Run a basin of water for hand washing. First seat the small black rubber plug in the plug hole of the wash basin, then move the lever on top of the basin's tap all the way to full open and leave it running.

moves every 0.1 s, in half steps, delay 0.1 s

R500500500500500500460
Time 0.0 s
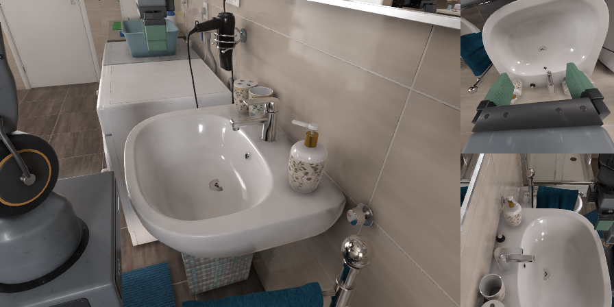C533 R460535421500600500468500595094e427478343

R513508500501500498460
R534522500502500494460
R559540500503500491460
R580552501505500487460
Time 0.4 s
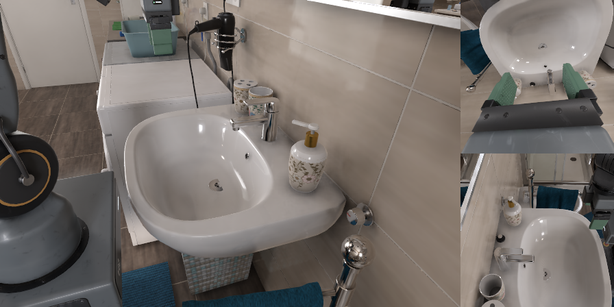C533 R466539421503600502468499595074e429478344

R593560502505500485468
R597562503504500484500
R597564501504500484500
R597564501506500483500
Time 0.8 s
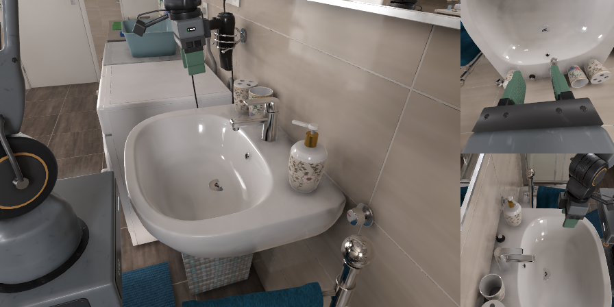C533 R486552422514599505468500595042e435481351

R597564501506500483500
R597562503506500483500
R597562503506498483500
R597562501506500483500
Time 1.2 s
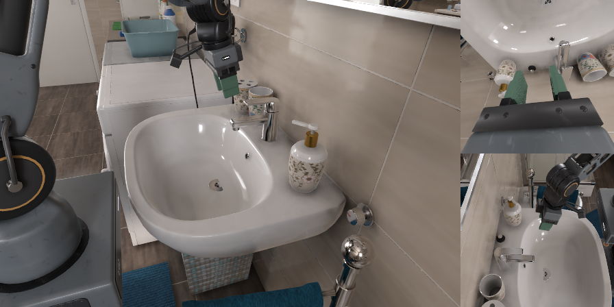C533 R506565422525597509468500595042e444485357

R597562501506500483500
R599564504506500483500
R597562503506500483500
R595560502504500482500
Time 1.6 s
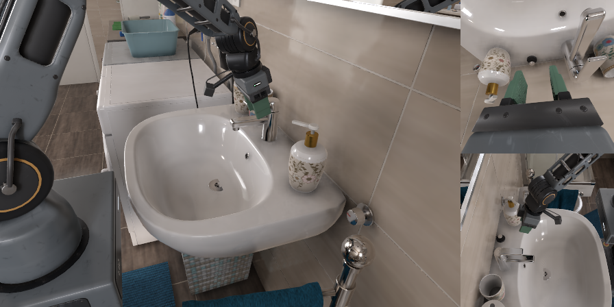C533 R526578423535593512468500595042e456492364

R582552502504500484500
R565540502504500489500
R540524500503500492500
R517510500
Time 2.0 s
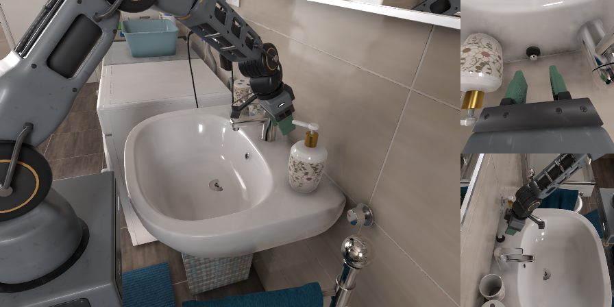C533 R540587423542589514468500595042e464500368

R504500501
hold
R500500500
R506510500
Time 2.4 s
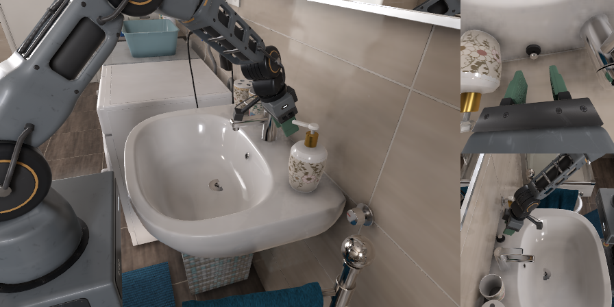C533 R541587423543589514468500595042e465500368

R516524502
R526540503
R535552504
R537558505
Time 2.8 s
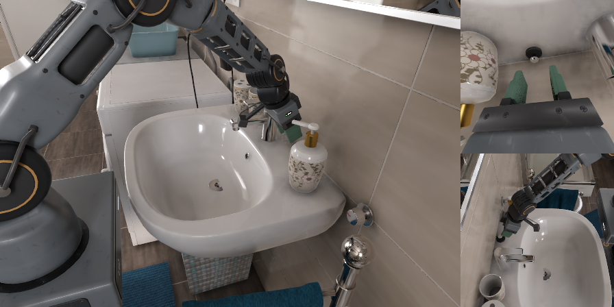C533 R546595424543589514468500595042e469506370

R535556504
R528548506
R524540504
R518530504
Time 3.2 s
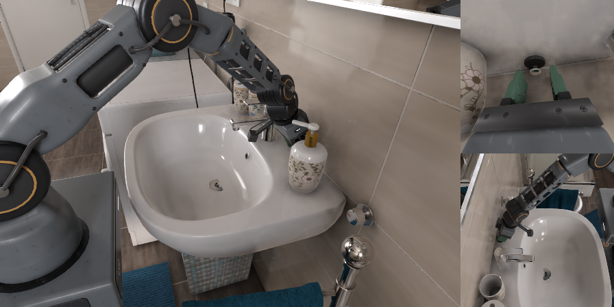C533 R552605425543589514468500595042e475515373

R512522502
R506512502
hold
R500502500
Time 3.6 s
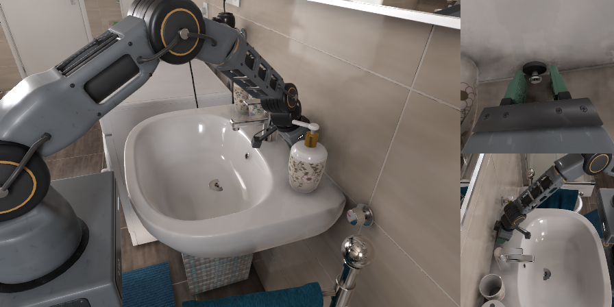C533 R554609426543589514468500595042e477518374

hold
R500500500502500501460
R500500500502500501460
R501500498500500500460
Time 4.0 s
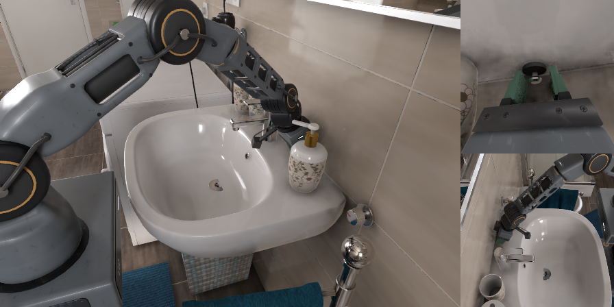C533 R554609426543589515468499595042e477518374

hold
R500500500500500500460
hold
hold
